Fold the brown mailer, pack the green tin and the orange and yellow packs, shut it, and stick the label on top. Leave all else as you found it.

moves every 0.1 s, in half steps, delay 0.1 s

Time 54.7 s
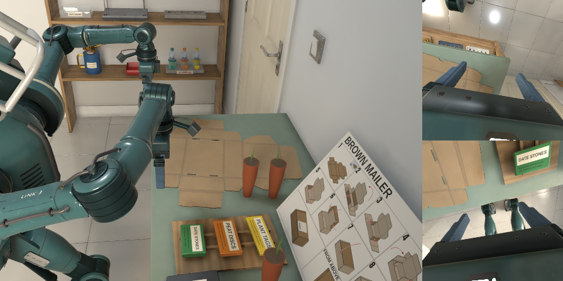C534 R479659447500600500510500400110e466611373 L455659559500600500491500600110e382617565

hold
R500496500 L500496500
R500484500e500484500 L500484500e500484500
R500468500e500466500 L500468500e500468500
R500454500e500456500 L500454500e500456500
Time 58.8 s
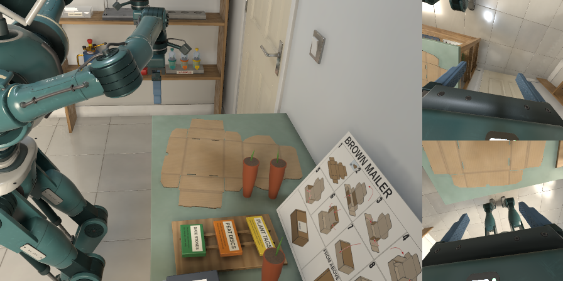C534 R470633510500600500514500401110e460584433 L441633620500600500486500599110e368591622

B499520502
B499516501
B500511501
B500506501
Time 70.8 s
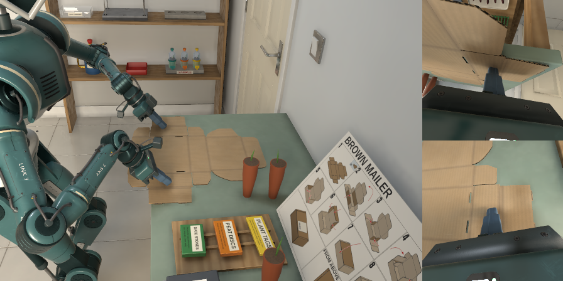C534 R482690475563575520530500405000e422659394 L471690554567574497504500600000e395652620

R487512499 L483520499
R482512498 L473520499
R479512497 L465522497
R482512498 L466522496
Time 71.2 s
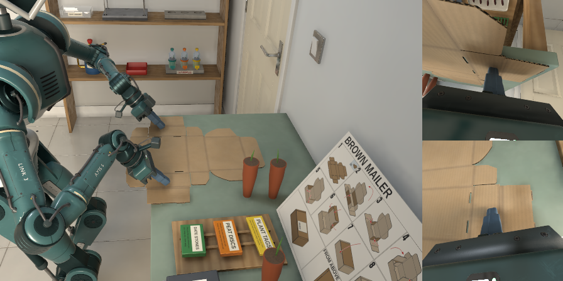C534 R480690475563575520530500405000e422659393 L469690554567574497504500600000e395652620

R487512499 L474522498
hold
hold
R494512499
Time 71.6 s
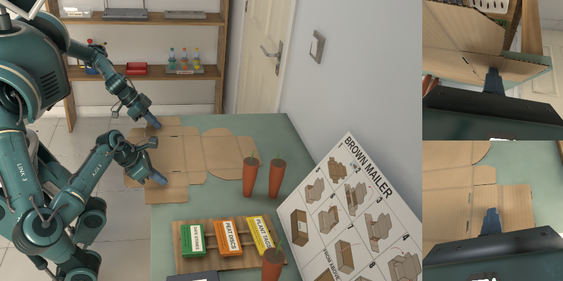C534 R479690475563575520530500405000e421659393 L467690553567574498504500600000e393652621

hold
hold
R493492500498500504540 L491500501498500508500
R492472506499502506540 L497480502492498510500
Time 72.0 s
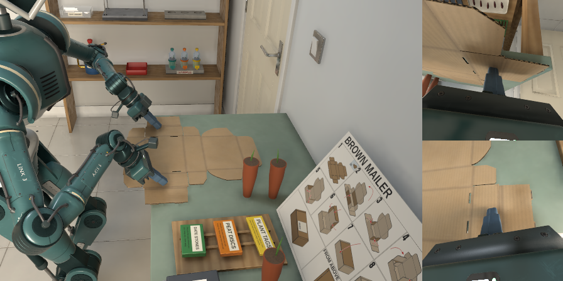C534 R479690475562576520530500405000e421659393 L466690553567574497504500600000e393652621

R496458527499510506540e540510538 L519458511471486507500
R489460548498518508540e557526575 L540446521448472508500
R478470565498522511540 L556446530429462509500
R468480571498520511539 L564446532420456510500
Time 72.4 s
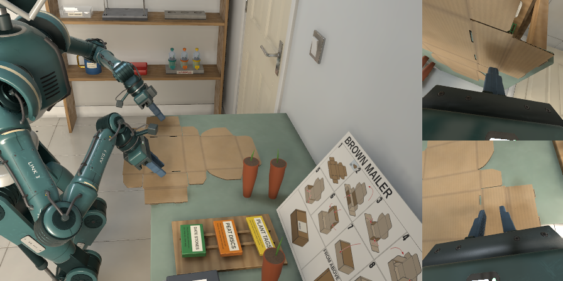C534 R476683482560579513521500402036e428661401 L471681556563576485490527596000e392647624

R457492572497514507500 L564452532419456515500
R444502568 L563462530419458523500
R436508566 L561480527421462533500
R433512566e509514568 L558494522422468542500
